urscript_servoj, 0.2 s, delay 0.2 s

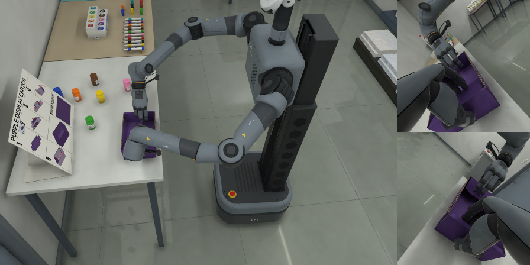R joints 69 37 -70 75 110 -53 -54, 613 7 840, 2 8 -100, -2 100 8, 24, tips 17 26 123, 25 67 124, 6 67 124, -13 40 67. L joints 45 53 -38 76 112 -73 -72, 609 210 855, 2 -21 -98, -4 98 -21, 47, tips 17 -15 123, 26 -78 125, 6 -80 124, -13 -40 67. Torso joints 616. Base. Camera 453 1104 1989, -6 -65 -76, -100 7 2
servoj([1.2010, 0.6533, -1.2246, 1.3170, 1.9263, -0.9281, -0.9351]) # right
rq_move(192) # right
set_thumb([0.017, 0.026, 0.123]) # right
set_index([0.025, 0.067, 0.124]) # right
set_middle([0.006, 0.067, 0.124]) # right
set_ring([-0.013, 0.040, 0.067]) # right
servoj([0.7897, 0.9295, -0.6668, 1.3268, 1.9623, -1.2812, -1.2532]) # left
rq_move(129) # left
set_thumb([0.017, -0.015, 0.123]) # left
set_index([0.026, -0.078, 0.125]) # left
set_middle([0.006, -0.080, 0.124]) # left
set_ring([-0.013, -0.040, 0.067]) # left
set_torso([0.616])
set_base([0.000, 0.000, 0.0000])

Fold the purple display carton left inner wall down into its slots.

servoj([1.1948, 0.6337, -1.2291, 1.2852, 1.9332, -0.9444, -0.9457]) # right
rq_move(190) # right
set_thumb([0.017, 0.026, 0.124]) # right
set_middle([0.006, 0.066, 0.123]) # right
set_ring([-0.013, 0.040, 0.070]) # right
servoj([0.8190, 0.9349, -0.7230, 1.3508, 1.8964, -1.2667, -1.2026]) # left
set_thumb([0.016, -0.015, 0.123]) # left
set_middle([0.006, -0.079, 0.125]) # left
set_ring([-0.013, -0.040, 0.066]) # left
set_base([0.000, 0.000, -0.0003])
